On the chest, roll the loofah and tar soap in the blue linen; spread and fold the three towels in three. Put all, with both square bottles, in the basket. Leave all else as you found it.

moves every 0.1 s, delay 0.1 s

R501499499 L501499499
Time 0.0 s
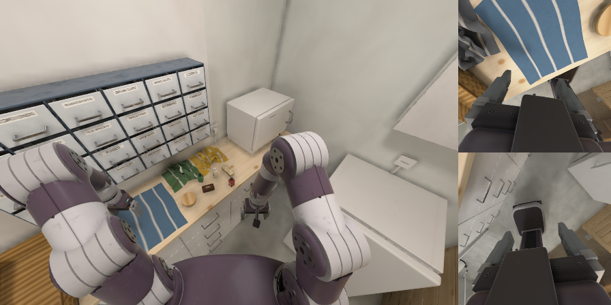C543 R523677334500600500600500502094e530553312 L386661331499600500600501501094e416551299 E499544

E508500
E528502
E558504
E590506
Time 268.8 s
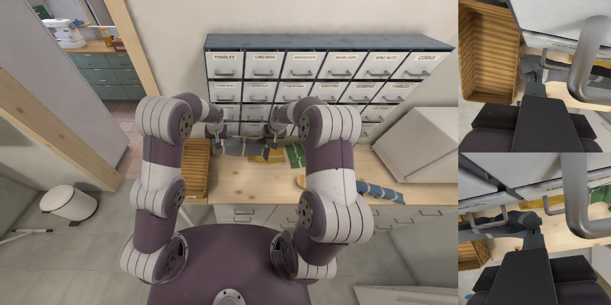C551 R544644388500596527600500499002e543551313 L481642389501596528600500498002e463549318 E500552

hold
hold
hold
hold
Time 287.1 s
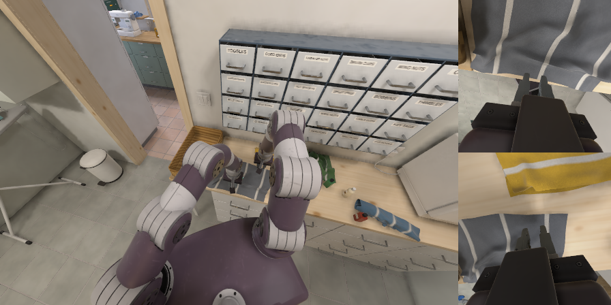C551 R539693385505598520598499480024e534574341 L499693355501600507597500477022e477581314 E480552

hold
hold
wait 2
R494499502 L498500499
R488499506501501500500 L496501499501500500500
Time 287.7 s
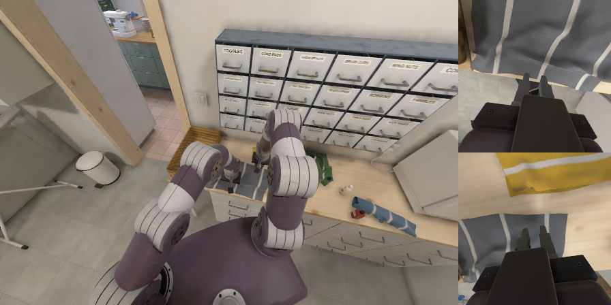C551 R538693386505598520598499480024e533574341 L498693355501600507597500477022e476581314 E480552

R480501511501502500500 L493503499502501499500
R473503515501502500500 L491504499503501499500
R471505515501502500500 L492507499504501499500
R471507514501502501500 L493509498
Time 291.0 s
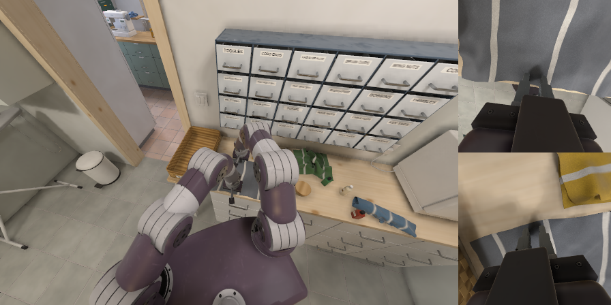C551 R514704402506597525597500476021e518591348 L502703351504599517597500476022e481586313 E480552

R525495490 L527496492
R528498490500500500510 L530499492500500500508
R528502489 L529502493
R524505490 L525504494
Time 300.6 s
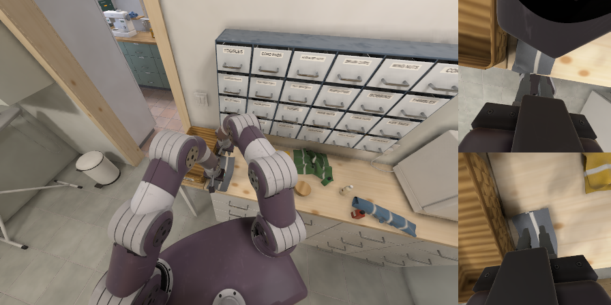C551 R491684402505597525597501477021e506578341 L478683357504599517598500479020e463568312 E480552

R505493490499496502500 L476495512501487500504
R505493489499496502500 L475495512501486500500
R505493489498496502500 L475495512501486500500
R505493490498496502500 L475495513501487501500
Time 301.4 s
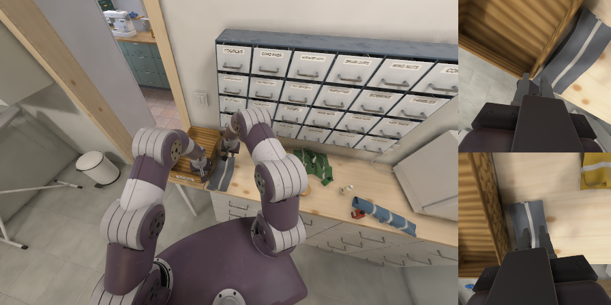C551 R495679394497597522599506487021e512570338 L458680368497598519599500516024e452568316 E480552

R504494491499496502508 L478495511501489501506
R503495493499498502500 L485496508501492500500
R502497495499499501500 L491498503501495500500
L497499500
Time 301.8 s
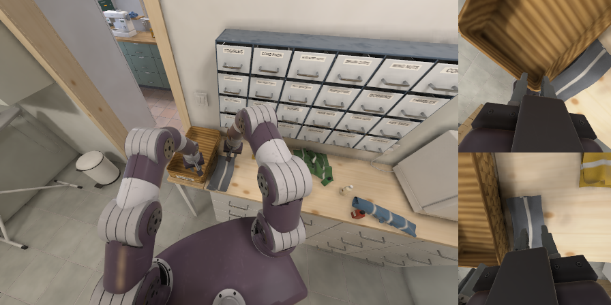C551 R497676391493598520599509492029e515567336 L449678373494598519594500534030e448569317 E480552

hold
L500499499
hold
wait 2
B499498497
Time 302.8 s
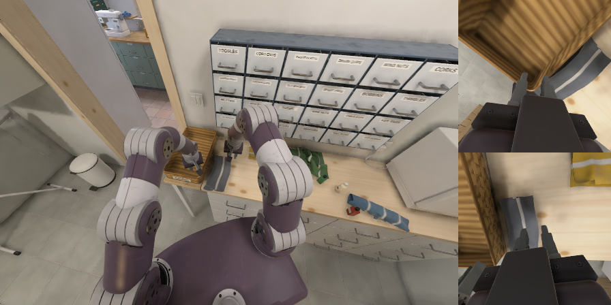C551 R499676391493598520599508492029e517567336 L449678373494598519594499534030e450569317 E480552

B481459440
B478454433
B476451428
B475450426
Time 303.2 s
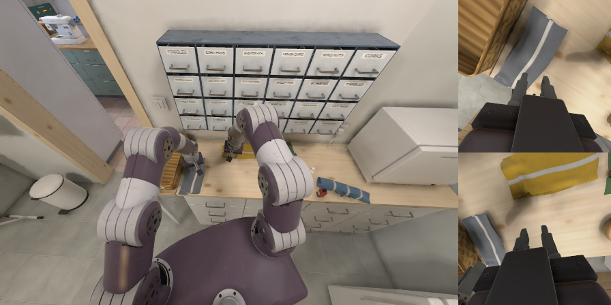C551 R498677390493598519599509492029e520566334 L448678372493598519594500534030e453569317 E480552

B476450426
B477452429
B479456435
B482462444
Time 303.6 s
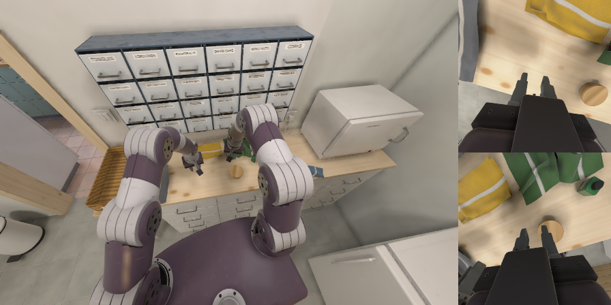C551 R497676390492598520599509492029e514566335 L448678373493598519594500534030e447569317 E480552

B485469454
B489477466
B494485479
B499493492
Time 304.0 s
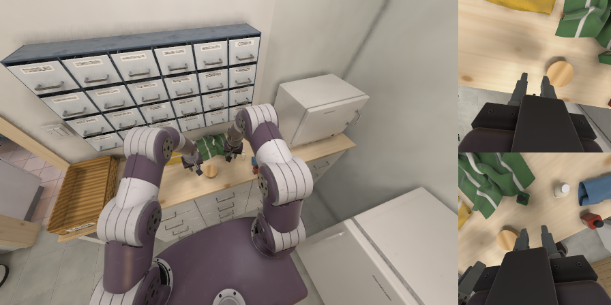C551 R496676391492598520599509492029e514567336 L447678373493598519594500534030e447569318 E480552

R498499500 B510496499
B524493501
B536489501
B539487500
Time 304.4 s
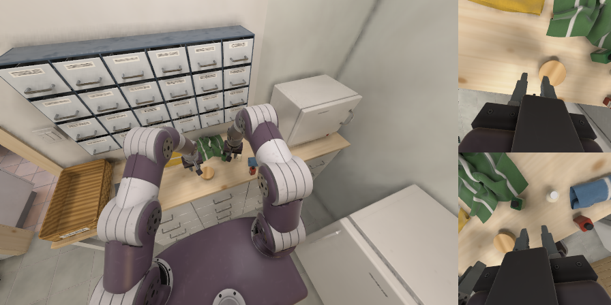C550 R497675392493598520599509492029e515567339 L448677374493598520594500534030e448569320 E480552

B534489500
B521493500
hold
hold
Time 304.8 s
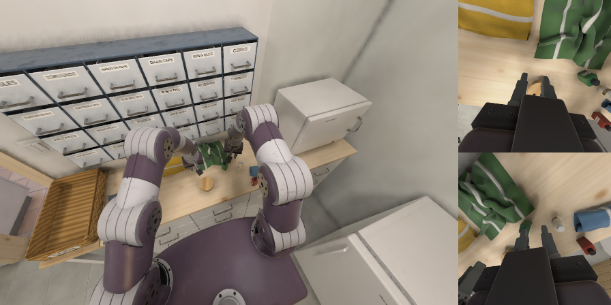C551 R498677389493598519599509492029e515566331 L448679371493598518594500534030e448568313 E480552

hold
hold
hold
hold
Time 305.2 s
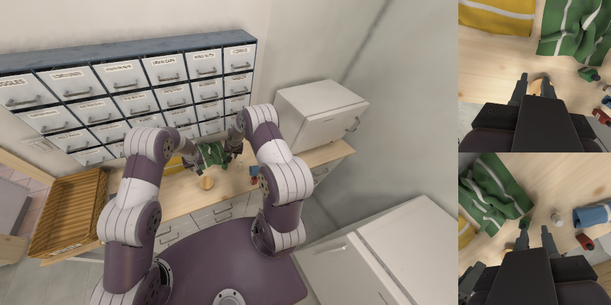C551 R497676391493598520599509492029e514567337 L448677374493598520594500534030e448569318 E480552

hold
hold
hold
hold
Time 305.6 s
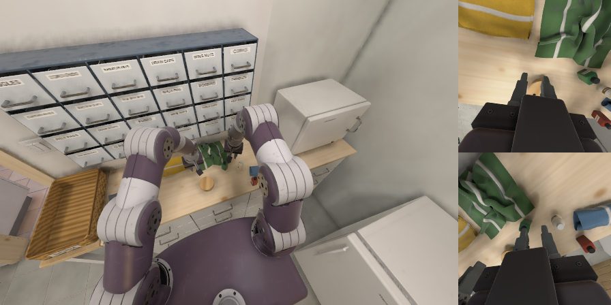C551 R498676391493598520599509492029e515566336 L448678373493598519594500534030e448569317 E480552

E507500
E529500
E556500
E574500
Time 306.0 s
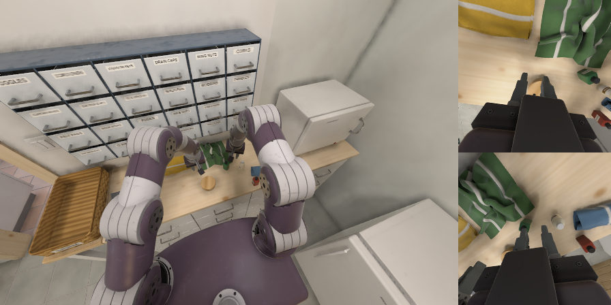C551 R503676391493598520599509489029e518567335 L453678375494598519595500531030e451569319 E482552

E570500
E547500
hold
hold
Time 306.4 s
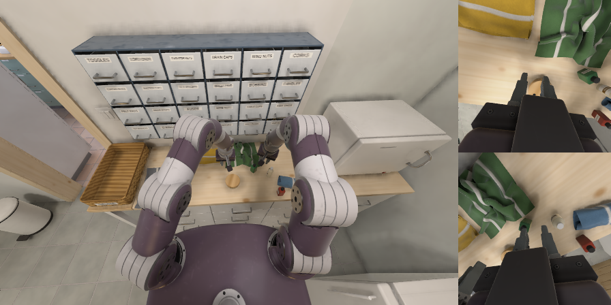C551 R545676382499598521592509461029e544567325 L493678381499598521600500503030e475569328 E498552

hold
hold
hold
hold
R499501504500499499500 L501502503
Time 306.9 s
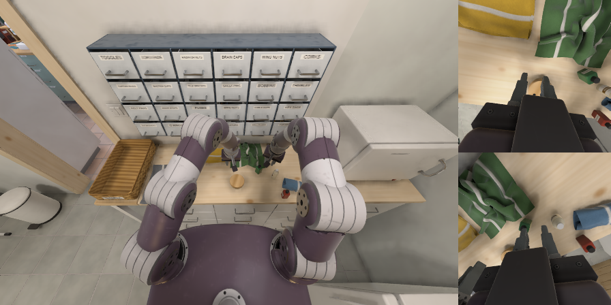C551 R550676381500598521591509459029e547567323 L497678381500598520600500500030e478569329 E500552

R498503510501498497500 L503505507501500500500
R496507517502496495500 L505510513502500500500
R495511522502495493500 L506514517502500500500
R495515521502496494500 L506516517502500500500
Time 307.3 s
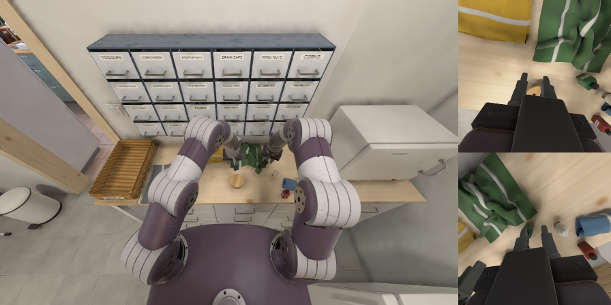C551 R548680388505597522593503464029e544572328 L500682387500598522600500500030e479575332 E500552

R496516518502497496500 L506517515503500500500
R497518513502499497500 L505518511
R498521509 L504519508502500499500
R498523506502500500500 L503519507502500499500
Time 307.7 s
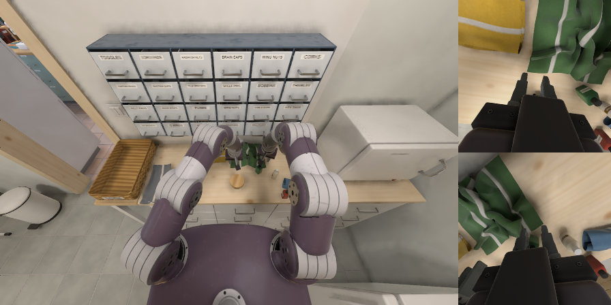C551 R547687394509597524594500466029e543578332 L502690391499597524600501500030e481583334 E500552

R498525505 L502520506
R499521503 L501516503
R499513500501500499500 L500510501501500500500
R499505498
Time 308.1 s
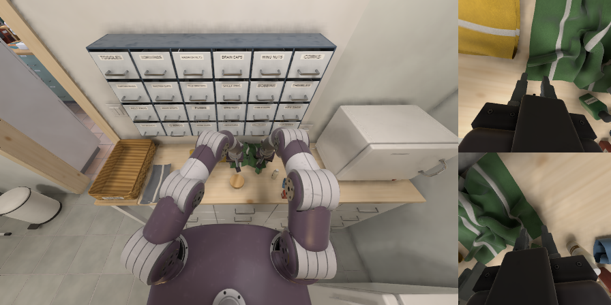C551 R547698396509596525594500466029e542588335 L503698394500597525600500500030e482592336 E500552

hold
L500499499
hold
hold
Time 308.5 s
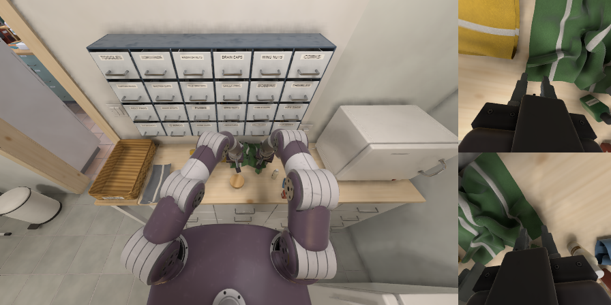C551 R547698396510596526594500466029e542589336 L503698394500597526600500500030e482592337 E500552

hold
L499498499
R500498500
hold
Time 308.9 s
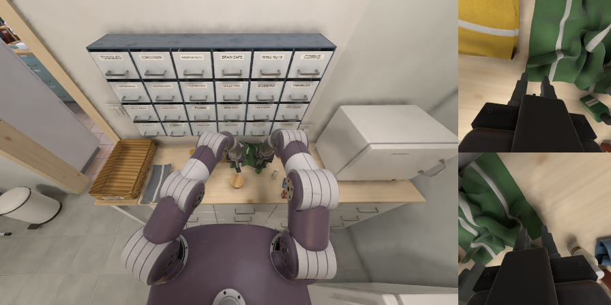C551 R547698396510596526594500466029e542589336 L503698394500597526600500500030e482592337 E500552

hold
hold
R499501499 L499501499
R499504499 L499503499
R499508500 L500506500
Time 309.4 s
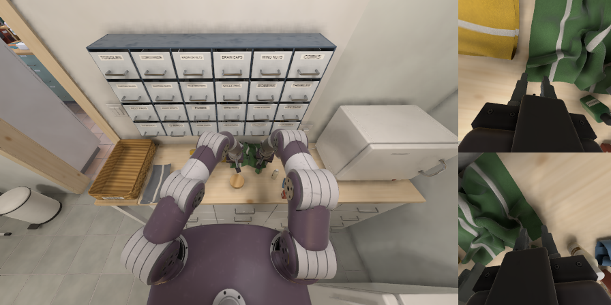C551 R547699396510596526594500466029e542590336 L503699394500597526600500500030e482593337 E500552

R499511500 L500509501
R499512500 L500510500
R500511500 L499509500
R500508500 L499508500
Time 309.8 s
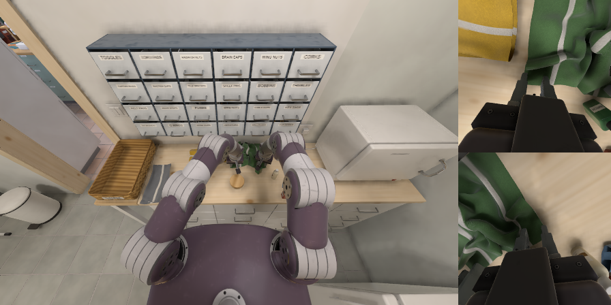C551 R547704397510596526594500466029e542593337 L503703395500597526600500500030e482596338 E500552

R499505500 L500504500
L499503499
hold
hold
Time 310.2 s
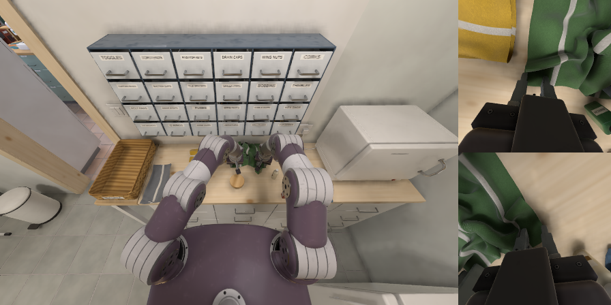C551 R547705398510596526594500466028e542596339 L503704396500597526600500500030e483598339 E500552

L499502499
L499501499
R500501498
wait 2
R500501498500500500495 L499501498500500500495
hold
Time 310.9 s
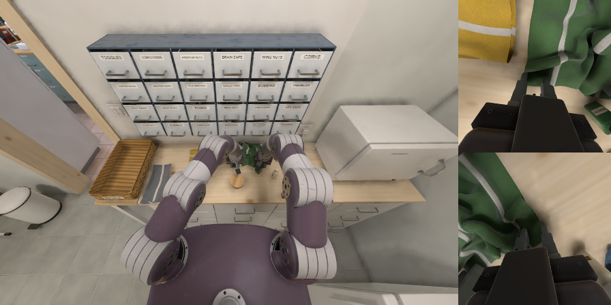C551 R547705397510596526594500466029e542596338 L503704396500597526600500500030e483598338 E500552

hold
hold
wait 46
R500501498500500500495 L499501499500500500495
hold
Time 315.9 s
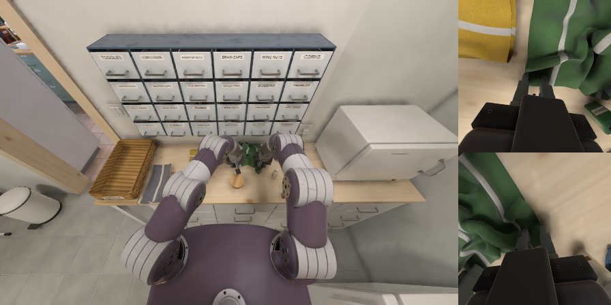C551 R547705397509596526594500466024e542596338 L503704396500597526600500500022e483598338 E500552

hold
hold
R499501498499500500496 L499501498500500500495
hold
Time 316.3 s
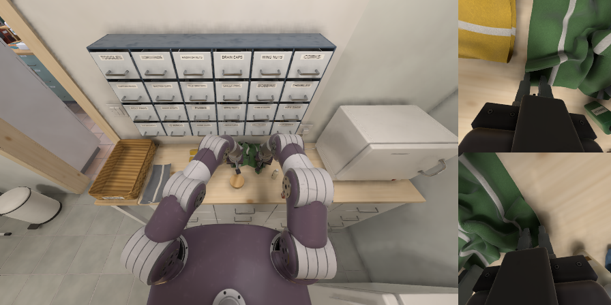C551 R547705397509596526594500466015e543595338 L503704396500597526600500500015e483598338 E500552

R499501499500500500497
hold
R500501498
hold
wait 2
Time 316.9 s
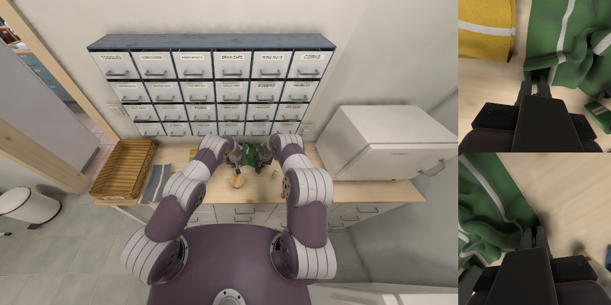C551 R547705397509596526594500466012e543595338 L503704396500597526600500500015e483598338 E500552

R500501498500500500503
hold
hold
R499501498499500499497
hold
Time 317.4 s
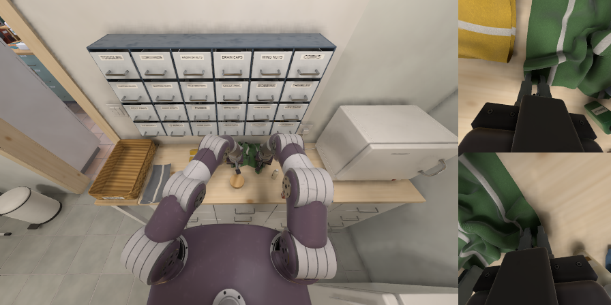C551 R547705397509596526594501466015e543595338 L503704396500597526600500500015e483598338 E500552

R500501498500500500500
hold
hold
hold
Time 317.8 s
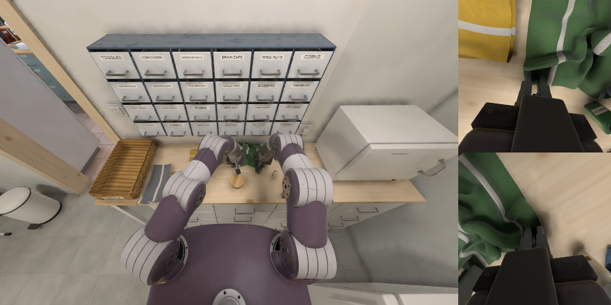C551 R547705397509596526594500466012e543596338 L503704396500597526600500500015e483598338 E500552

R499501498500500500503
hold
hold
R500501498499500500497
hold
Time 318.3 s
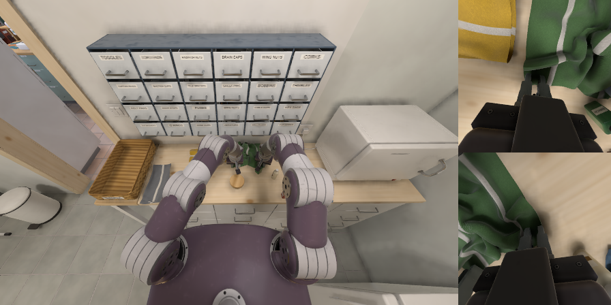C551 R547705397509596526594500466015e542595338 L503704396500597526600500500015e483598338 E500552

hold
hold
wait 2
R500501498500500500503
hold
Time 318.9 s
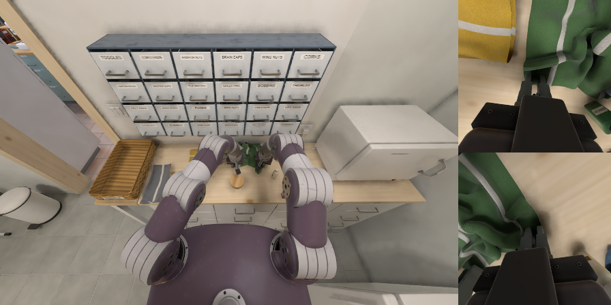C551 R547705397509596526594500466013e543595338 L503704396500597526600500500015e483598338 E500552

R499501498500500500497
hold
hold
hold
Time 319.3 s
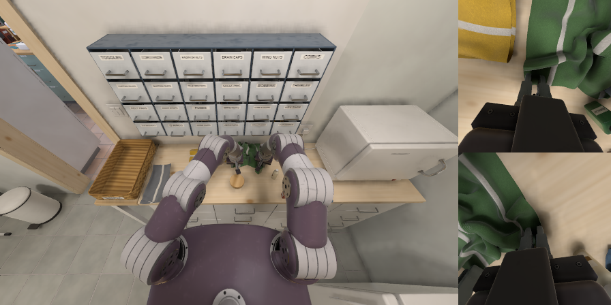C551 R547705397509596526594500466012e543595338 L503704396500597526600500500015e483598338 E500552

hold
hold
R500501498500500500503
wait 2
R499501499499500499497
hold
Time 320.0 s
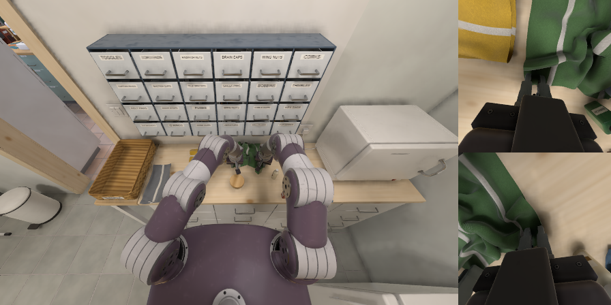C551 R547705397509596526594500466015e542596338 L503704396500597526600500500015e483598338 E500552

R500501498500500500500 L499501499
R500501498
hold
hold
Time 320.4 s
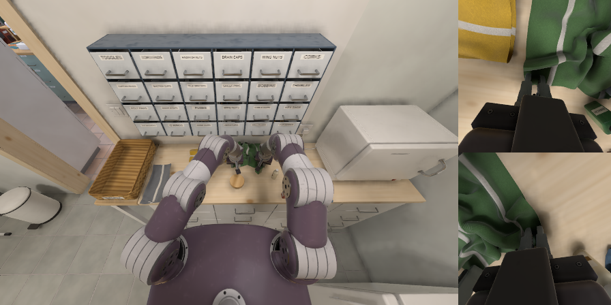C551 R547705397509596526594500466012e542596338 L503704396500597526600500500015e483598338 E500552

hold
R500501498500500500503
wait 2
R499501498500500500497
hold
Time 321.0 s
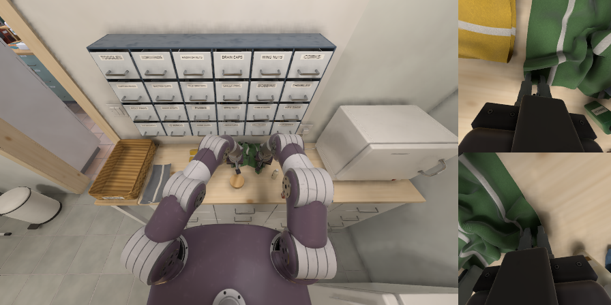C551 R547705397509596526594500466015e543595338 L503704396500597526600500500015e483598338 E500552

hold
R500501498499500500497 L499501499500500500495
hold
hold
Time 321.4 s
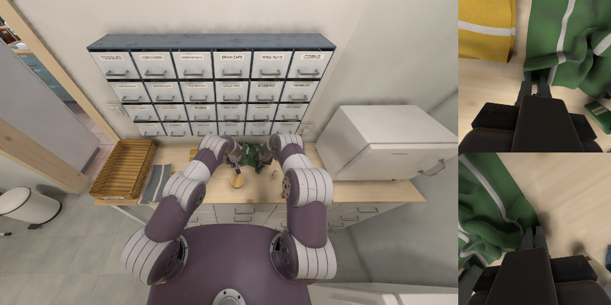C551 R547705397509596526594500466007e543596338 L503704396500597526600500500011e483598338 E500552

L499501498500500500497
hold
L499501498500500500505
R499501498500500500505
